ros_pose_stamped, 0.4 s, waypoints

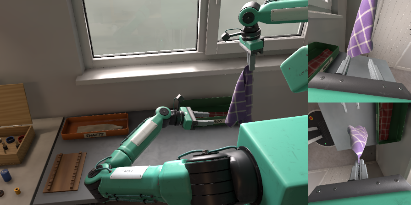R 560 -77 401, -1 -17 -98, 100 -5 0, 2. L 564 81 169, 0 -98 -18, -100 0 -1, 50. Base. Camera -316 417 829, 85 -10 -52, -14 -99 -4
right_pose: {position: {x: 0.5595, y: -0.0766, z: 0.4007}, orientation: {x: 0.722, y: 0.686, z: -0.063, w: 0.060}}
right_gripper: {position: 0.0019}
left_pose: {position: {x: 0.5639, y: 0.0806, z: 0.1688}, orientation: {x: 0.541, y: -0.544, z: 0.455, w: 0.452}}
left_gripper: {position: 0.0503}
base: {forward: 0.0000, left: 0.0000, turn_left: 0.000}

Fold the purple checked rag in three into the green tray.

right_pose: {position: {x: 0.5595, y: -0.0765, z: 0.4008}, orientation: {x: 0.722, y: 0.687, z: -0.062, w: 0.059}}
right_gripper: {position: 0.0005}
left_pose: {position: {x: 0.5639, y: 0.0807, z: 0.1688}, orientation: {x: 0.541, y: -0.544, z: 0.455, w: 0.452}}
base: {forward: 0.0000, left: -0.0002, turn_left: 0.000}
